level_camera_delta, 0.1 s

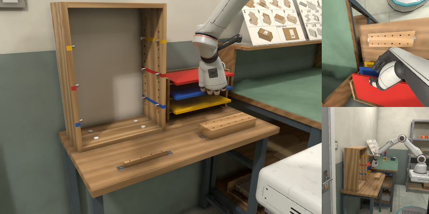R 256 289 1154, 22 28 93, 15 94 -32, 30, tips 22 41 177, 30 92 178, 5 92 178, -18 93 173, -39 96 155. Base. Camera 480, 0 35 94, 100 0 0

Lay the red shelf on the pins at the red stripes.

R495500510500500500499t500500500i500500500m500500500r500500500l500500500 B500500500
